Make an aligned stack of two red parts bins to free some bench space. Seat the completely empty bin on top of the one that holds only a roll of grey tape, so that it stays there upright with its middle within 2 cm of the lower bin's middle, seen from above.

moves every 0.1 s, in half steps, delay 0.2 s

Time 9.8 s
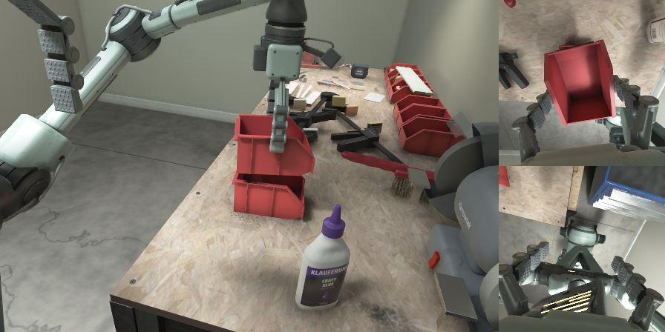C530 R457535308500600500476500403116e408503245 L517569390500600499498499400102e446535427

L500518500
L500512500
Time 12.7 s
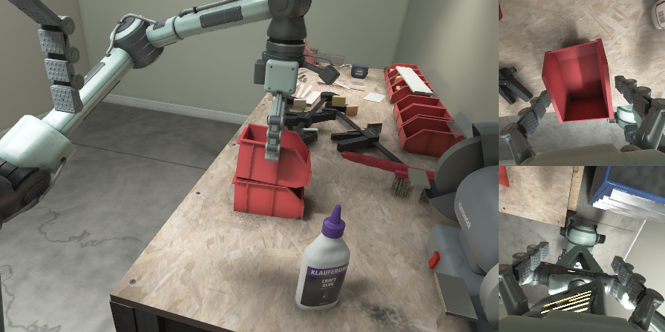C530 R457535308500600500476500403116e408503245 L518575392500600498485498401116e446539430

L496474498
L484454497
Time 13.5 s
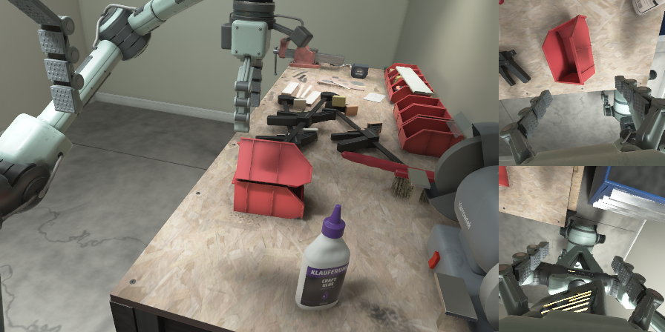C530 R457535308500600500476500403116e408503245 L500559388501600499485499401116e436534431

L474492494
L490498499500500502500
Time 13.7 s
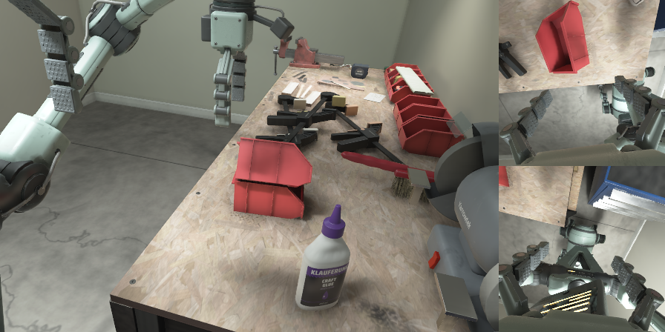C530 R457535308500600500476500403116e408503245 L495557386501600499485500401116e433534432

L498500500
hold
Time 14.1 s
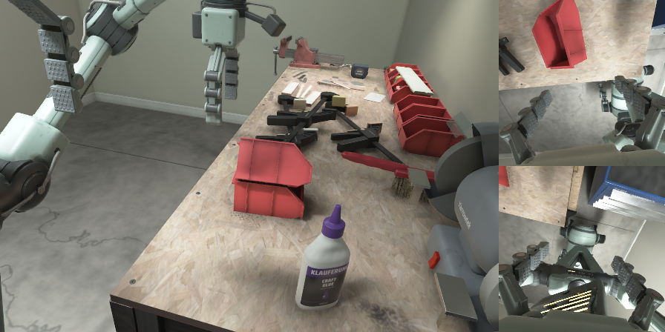C530 R457535308500600500476500403116e408503245 L493557386500600500485500401116e433534432

L515508511492500499500
L525514518486500499500
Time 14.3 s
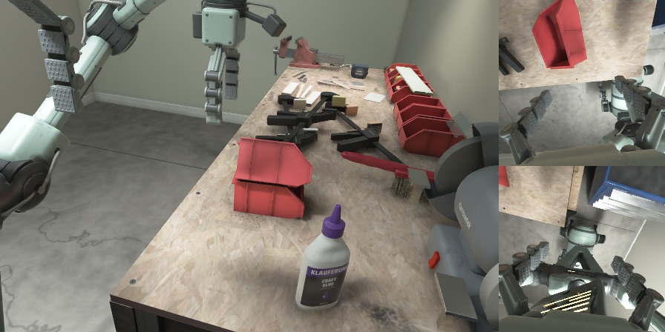C530 R457535308500600500476500403116e408503245 L494557386500600499485499401116e433534432

L534518522480498497500
L542522525474498496500
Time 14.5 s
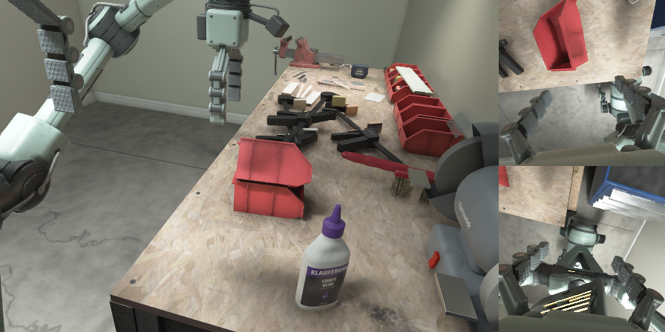C530 R457535308500600500476500403116e408503245 L496558388500600495485495401116e433535433

L544524527468498496500
L544526527466496494500
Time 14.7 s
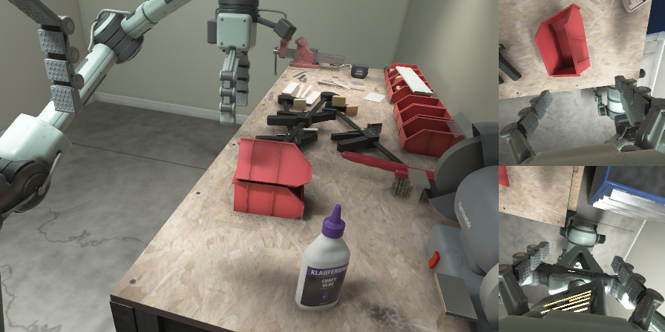C530 R457535308500600500476500403116e408503245 L501561391502599484486484402116e434541437

L542526525466496494500
L542526523468498494500
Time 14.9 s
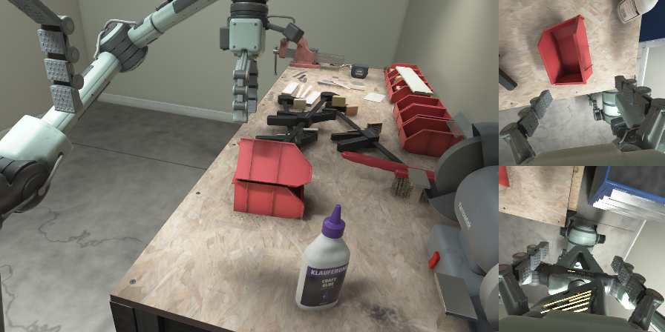C530 R457535308500600500476500403116e408503245 L505563393503596474486474404116e435544438

L544528523468496496500
L542528521472496496500
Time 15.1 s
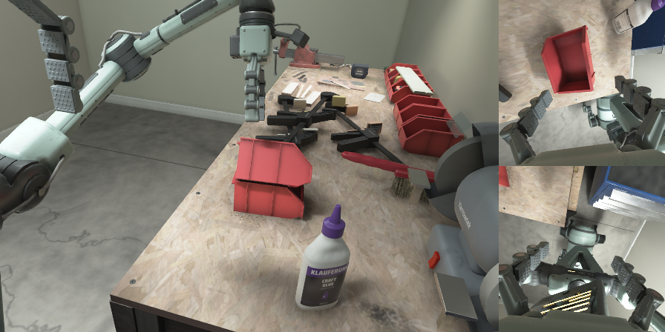C530 R457535308500600500476500403116e408503245 L511566397506591458487459410116e436553442

L535528516478498496500
L524524504486498497500
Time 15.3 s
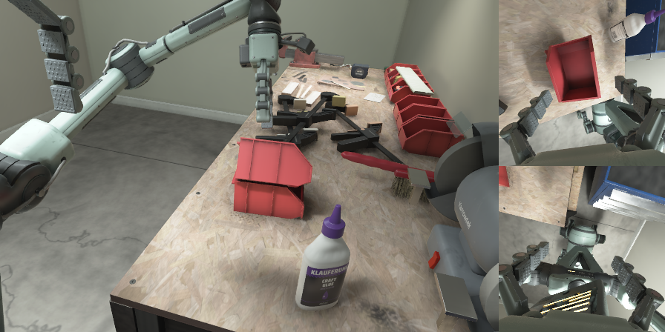C530 R457535308500600500476500403116e408503245 L515570399507585448488449415116e437557444

L514520499494498498500
L506510498
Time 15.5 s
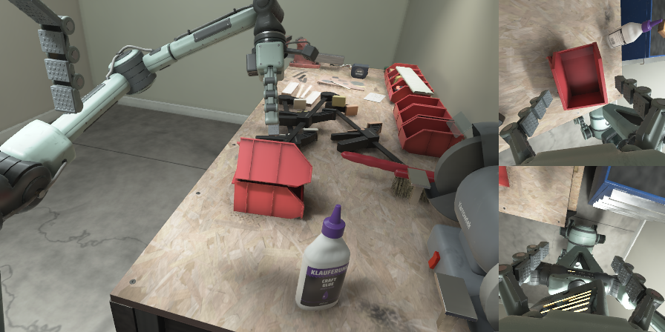C530 R457535308500600500476500403116e408503245 L518573400508582443487444418116e437560444

hold
hold
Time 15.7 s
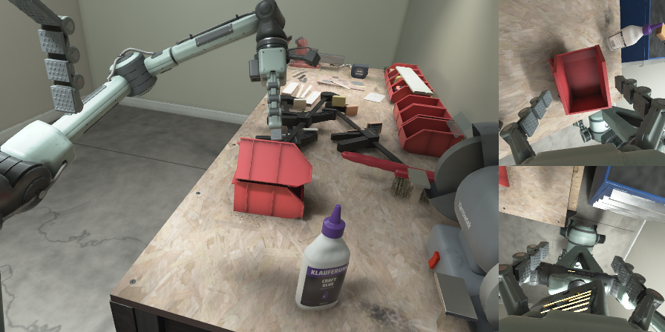C530 R457535308500600500476500403116e408503245 L519574400509581442488443419116e437561445

L502504496
L501510492
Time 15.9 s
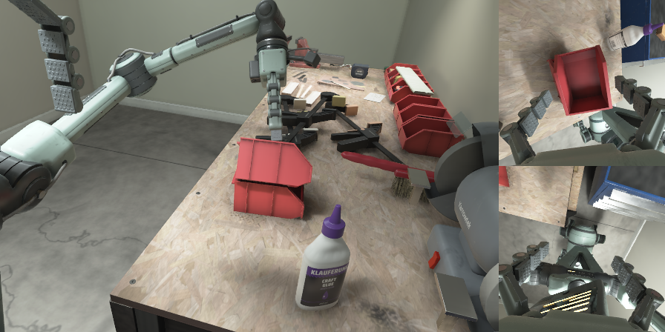C530 R457535308500600500476500403116e408503245 L519574400509581442488443418116e437561445

L501516488
L503518486
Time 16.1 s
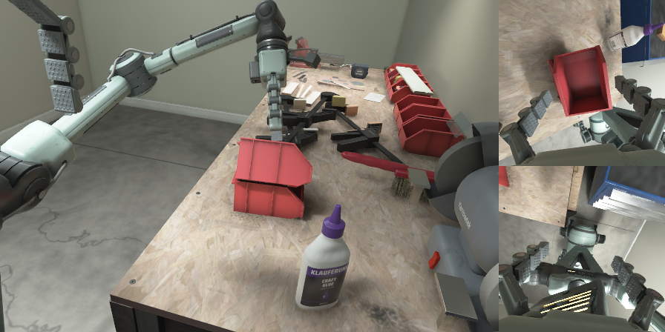C530 R457535308500600500476500403116e408503245 L519575399509581442487444418116e437561445

L503518488
L501516490
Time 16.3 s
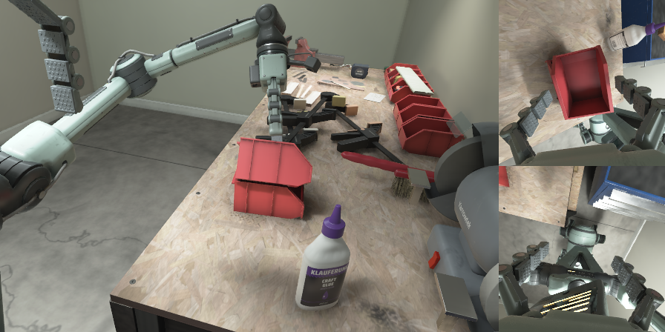C530 R457535308500600500476500403116e408503245 L519576398509581443487444418116e437561445

L499512492
L502506494
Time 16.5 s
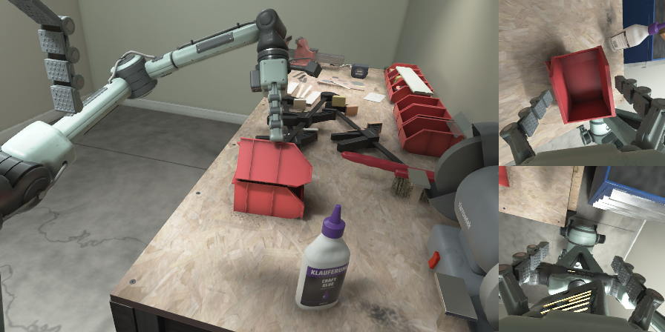C530 R457535308500600500476500403116e408503245 L520579396509581443488444418116e437562445

L502502498
hold
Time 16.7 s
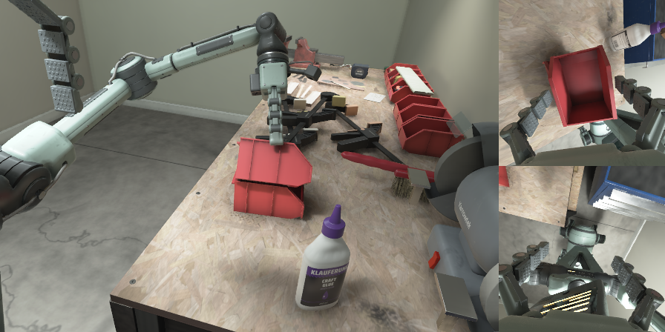C530 R457535308500600500476500403116e408503245 L520580396509581443488444418116e437563445

L500500500500502500480
hold
L500500500500500500500
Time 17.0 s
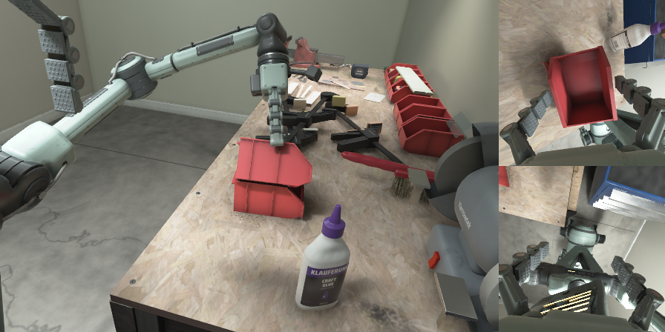C530 R457535308500600500476500403116e408503245 L520580395509581443487444418116e437562445

hold
hold
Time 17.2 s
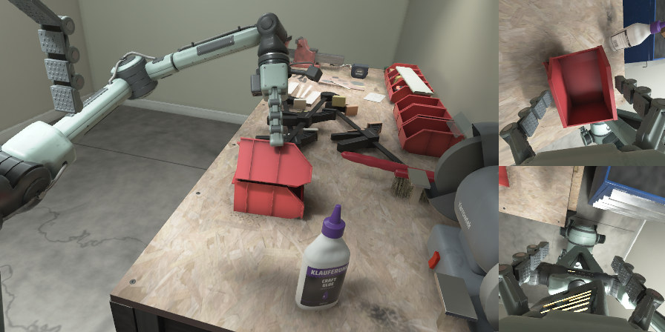C530 R457535308500600500476500403116e408503245 L520580395509581442487444418115e437562445

hold
hold
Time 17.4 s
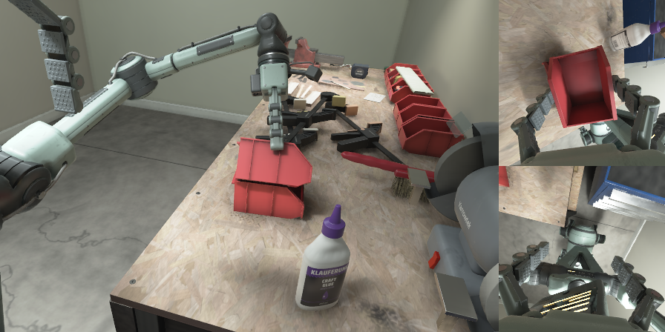C530 R457535308500600500476500403116e408503245 L520580395509581442487444418103e437562445

hold
L500492498500500500504
L500482498502500500500
L500474496508500499500
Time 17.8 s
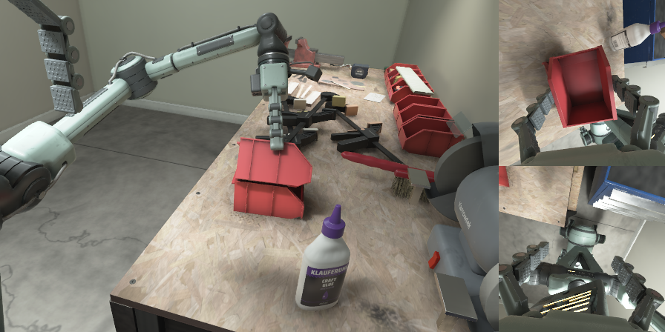C530 R457535308500600500476500403116e408503245 L520580395509581442487444418103e437562445

L502474496516500497500
L502476498526500496500
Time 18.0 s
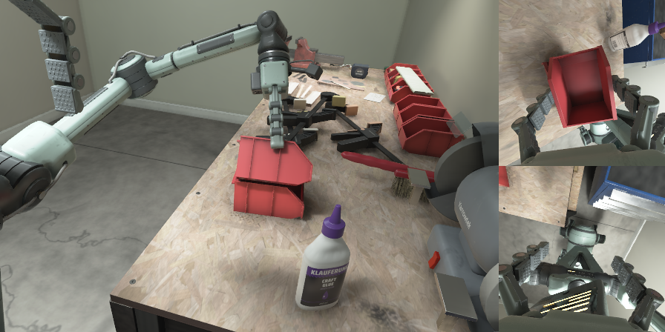C530 R457535308500600500476500403116e408503245 L520578395509582443487444418103e437561445

L500478500532498496500
L500478500534498494500
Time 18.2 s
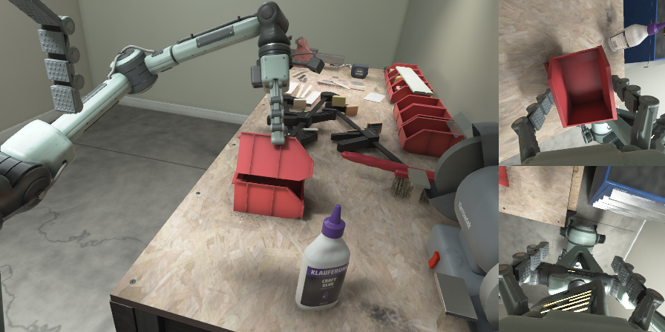C530 R457535308500600500476500403116e408503245 L520575395510586450486451414103e438555442

L500480498534500494500
L500482496534500496500
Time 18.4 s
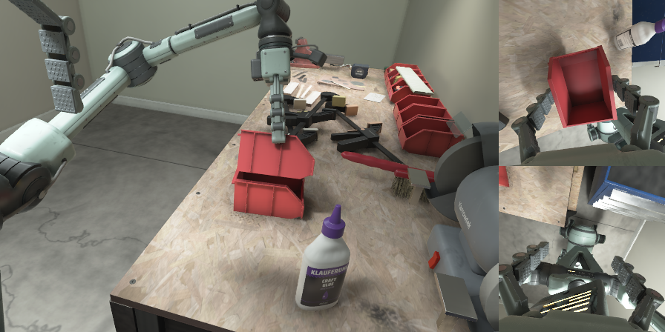C530 R457535308500600500476500403116e408503245 L520573395511590459487460409103e438552441

L497486492534500496500
L493494490530500496500
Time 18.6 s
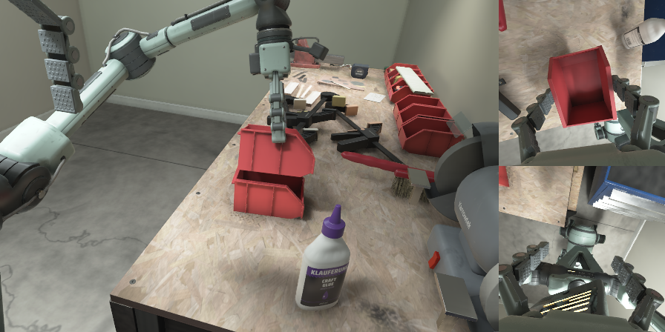C530 R457535308500600500476500403116e408503245 L520571395513595471486473405103e439547438

L491502491522500496500
L493504492514500497500
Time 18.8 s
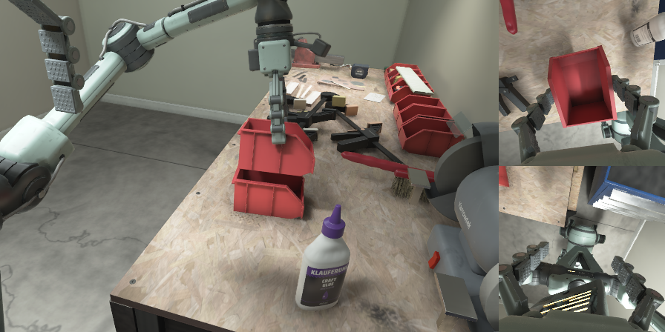C530 R457535308500600500476500403116e408503245 L520569393515598487485489402103e439540434

L496504494510500499500
L498502496
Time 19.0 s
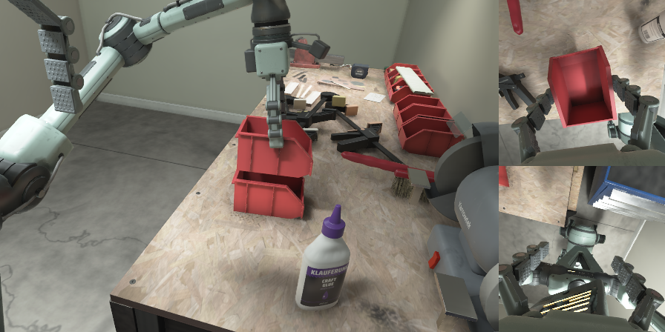C530 R457535308500600500476500403116e408503245 L519569393516598493486495401103e439540434

hold
hold
